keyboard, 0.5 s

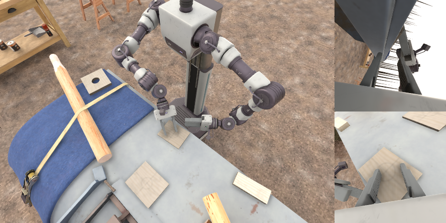R -30 859 386, 24 60 -76, -95 0 -31, 49. L 49 871 454, -100 0 8, 0 -100 0, 40. Camera 875, -5 85 52, 100 6 0

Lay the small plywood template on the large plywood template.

R> d12 w23 q15
